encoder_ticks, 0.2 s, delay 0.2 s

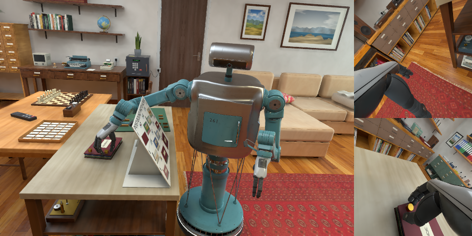R joints 3 63 18 118 39 -86 53, 460 -511 842, 0 0 -100, 78 -63 0, 30, tips 15 23 124, 24 68 126, 7 68 125. L joints 6 11 -13 144 1 -108 17, 368 195 760, -17 0 -99, -99 0 17, 96, tips 15 12 123, 21 -106 124, 4 -106 125. Torso joints 199. Base. Camera 1287 37 1388, -91 -23 -36, -27 96 6
2083,2767,2252,3386,2488,1073,2654,30,15,23,124,24,68,126,7,68,125,2116,2169,1901,3686,2063,820,2242,96,15,12,123,21,-106,124,4,-106,125,199,0,0,2048

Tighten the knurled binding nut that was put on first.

2086,2771,2256,3388,2493,1068,2653,36,15,21,124,23,72,125,7,72,125,2116,2169,1901,3686,2063,820,2242,96,15,12,123,21,-106,124,4,-106,125,199,0,0,2048
